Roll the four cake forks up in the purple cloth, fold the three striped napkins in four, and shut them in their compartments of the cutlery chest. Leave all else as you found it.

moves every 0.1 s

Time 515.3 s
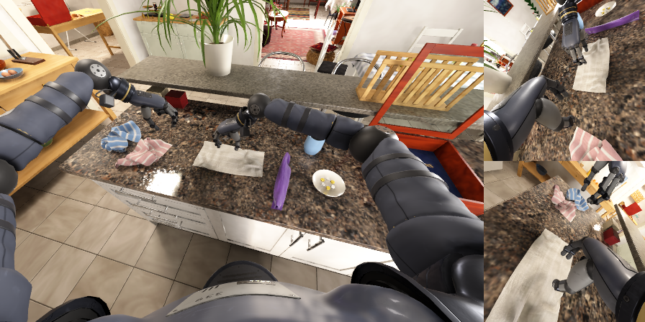C552 R486620365497600501404497527056t515511624i524582625m506582625r490541566l479539560e580573319 L430598371502600501409502459044t515483624i523424625m506423625r490460566l478461559e384561289 E494552

R504518495500497500500
R505521494500497500500
R505520494501497500500
R503512496
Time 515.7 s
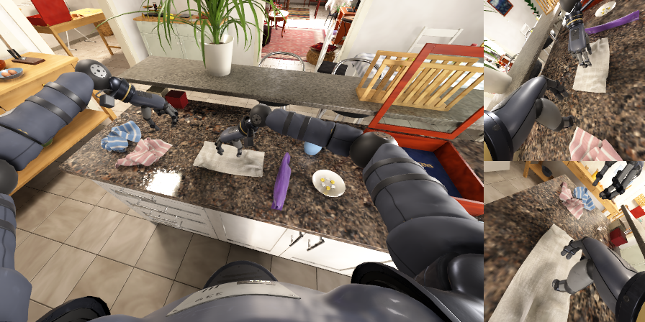C552 R488629362497600501403497522056t515511624i524582625m506582625r490541566l479539560e581576318 L430598371502600501409502459044t515483624i523424625m506423625r490460566l478461559e384561289 E494552

R501504498500499501500
hold
hold
R500501500
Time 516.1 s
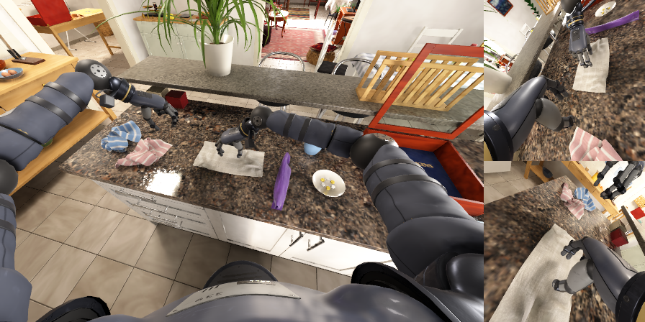C552 R488629362496600501402496522056t515511624i524582625m506582625r490541566l479539560e582577317 L430598371502600501409502459044t515483624i523424625m506423625r490460566l478461559e384561289 E494552

R500503500
R499505500500500499500
R499507499
R499507499
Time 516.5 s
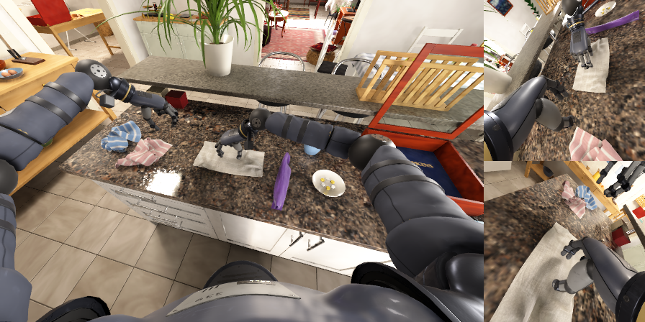C552 R488632362497600501402497522056t515511624i524582625m506582625r490541566l479539560e581578317 L430598371502600501409502459044t515483624i523424625m506423625r490460566l478461559e384561289 E494552

R500507500
R500505500
R500504500
hold
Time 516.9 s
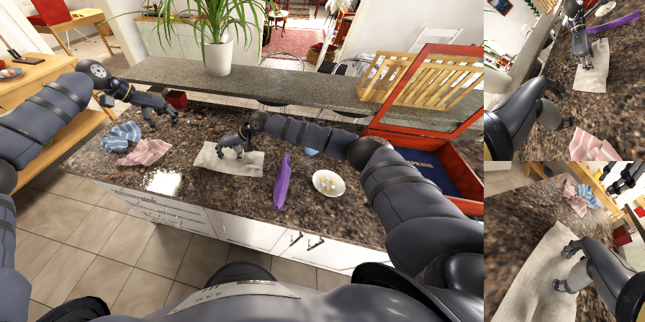C552 R488634362497600501402497522056t515511624i524582625m506582625r490541566l479539560e581579317 L430598371502600501409502459044t515483624i523424625m506423625r490460566l478461559e384561289 E494552

hold
hold
R501501500
R501503500
R500504500
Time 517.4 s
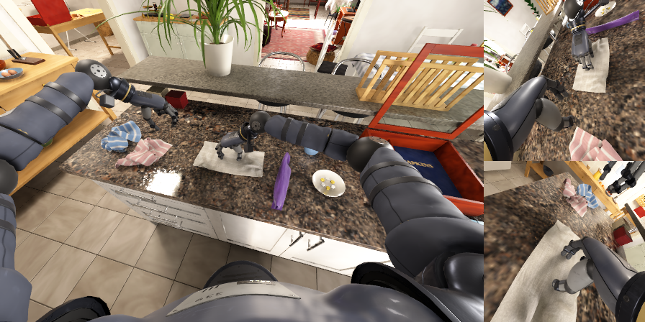C552 R488634362497600501402497522056t516511624i524582625m506582625r490541566l479539560e581579317 L430598371502600501409502459044t515483624i523424625m506423625r490460566l478461559e384561289 E494552

R500505500
hold
R500505500t499501500
R500506500
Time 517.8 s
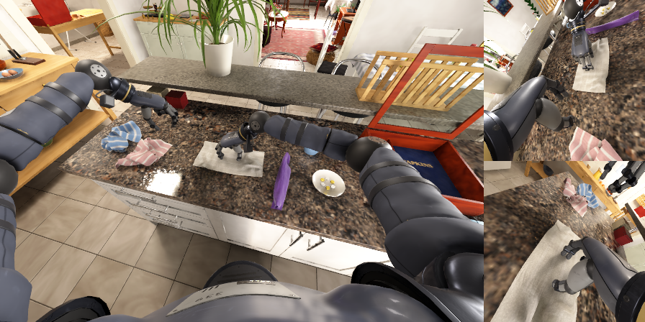C552 R488634362497600501402497522057t515510624i524582625m506582625r490541566l479539560e580579317 L430598371502600501409502459044t515483624i523424625m506423625r490460566l478461559e384561289 E494552

hold
Rt499502500
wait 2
R501505500t500509500i500491500m500492500
Rt500513500i500488500m500488500
Ri500488500m500488500
